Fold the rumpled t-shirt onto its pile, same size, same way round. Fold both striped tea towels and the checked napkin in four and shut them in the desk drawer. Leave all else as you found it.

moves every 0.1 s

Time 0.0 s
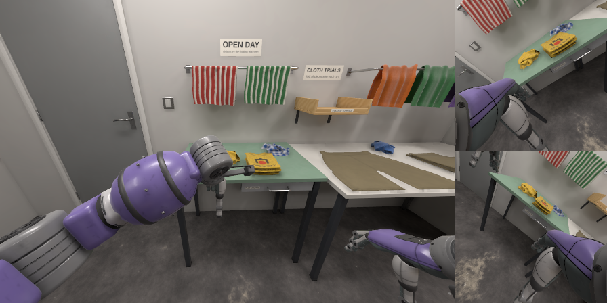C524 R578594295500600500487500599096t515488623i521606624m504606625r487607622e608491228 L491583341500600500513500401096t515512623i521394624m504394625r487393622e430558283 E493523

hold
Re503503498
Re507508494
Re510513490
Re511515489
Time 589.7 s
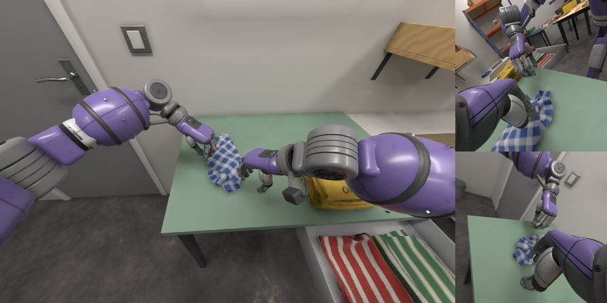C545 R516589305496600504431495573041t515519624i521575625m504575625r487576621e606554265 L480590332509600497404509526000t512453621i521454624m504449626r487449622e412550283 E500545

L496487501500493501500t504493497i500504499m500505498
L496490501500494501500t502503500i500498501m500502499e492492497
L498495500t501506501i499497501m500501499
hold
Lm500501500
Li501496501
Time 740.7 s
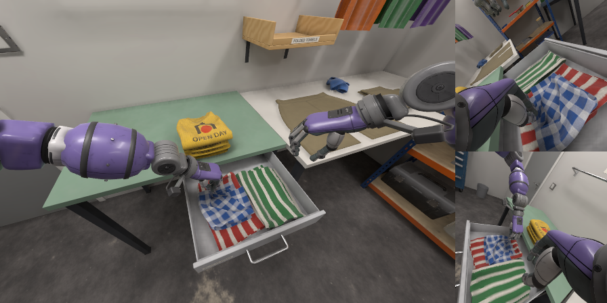C545 R549570314492600504410491542027t515526624i521568625m504568625r488569621e620537247 L485619319498600505406500466000t513455624i522449625m504450625r488449622e405533282 E500545

Lt501498499i500502500m499500500
hold
Lt501498499i500501500
Lt501499499
Lm501500500
hold
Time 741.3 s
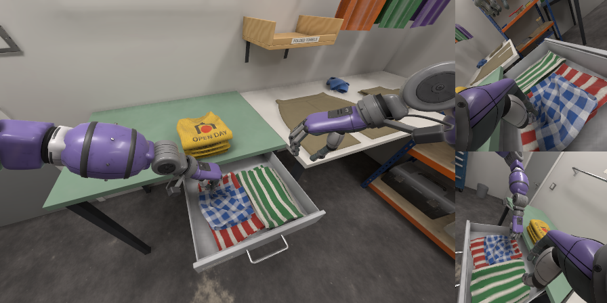C545 R549570314492600504410491542027t515526624i521568625m504568625r488569621e620537247 L485619319498600505406500466000t513457623i522449626m503450625r488449622e405533282 E500545

Lt501498499i500501499
Lt501497499
L500499498t501504501i501493502m500494501r499494501
L500497495499500500500t500517501i501481502m499481502r499483501
L500495492499501500500t501526500i502475501m499477502r500478501
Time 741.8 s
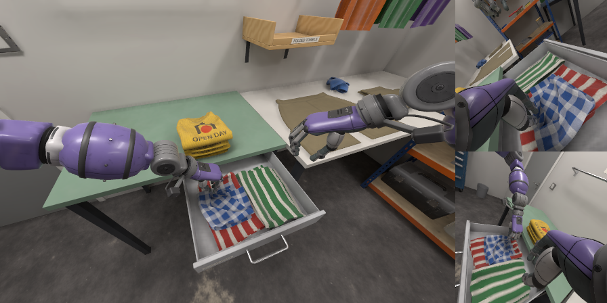C545 R549570314492600504410491542027t515526624i521568625m504568625r488569621e620537247 L485619318498600505406500467003t514462624i523444627m503443626r487443623e405533282 E500545

L500495490498501500500t500524500i500477499m500479500r501484500e498492499
L500495488498501500500i499485499r501491499e497494498
L500495487498501501500t500506500i498493499r500493499e496497497
L500496488499502501500t501501500m501498499e496498497
L501497488498502500500i499500499e497497498
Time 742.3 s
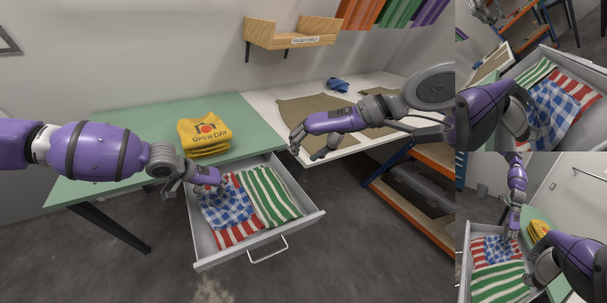C545 R549570314492600504410491542027t515526624i521568625m504568625r488569621e620537247 L485616312497600502405498469048t514485624i522421626m504422626r488423622e403531281 E500545

L501498487498501500500e499497499
L501498487498501501500i499501500e497498498
L501498486e498500498
L502499487499501500500
L502501487499502501500
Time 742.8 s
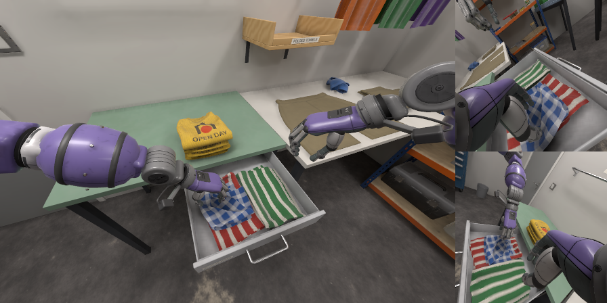C545 R549571314492600504410491542027t515526624i521568625m504568625r488569621e620537247 L485616304497600499404497471048t515485624i521422626m504422625r487422622e402530280 E500545

L502502487499502501500
L503502487499502501500
L503503487
L502504487500502501500
L502505488
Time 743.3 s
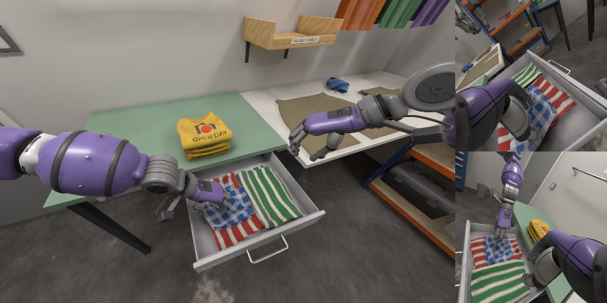C545 R549571314492600504410491542027t515526624i521568625m504568625r488569621e620537247 L486617297495600499403495475048t515485624i521422626m504422625r487422622e401532279 E500545

L503506488500501501500
L503506489500501501500
L502505490499502501500
L502504493
hold
